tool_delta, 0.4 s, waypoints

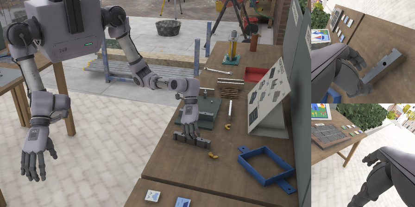R -385 678 768, 10 99 -10, -11 -9 -99, 96, tips 15 -12 123, 26 105 124, 5 106 125, -16 106 122, -40 102 103. L 147 826 1149, 32 95 -3, 43 -12 90, 42, tips 15 -18 124, 23 -75 125, 5 -76 125, -13 -76 122, -34 -76 109. Base. Camera 890, -1 50 87, 100 3 0

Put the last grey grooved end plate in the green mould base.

R500500500 L511495535500500500499t500500500i500500500m500501500r500500500l500500500 B500500500
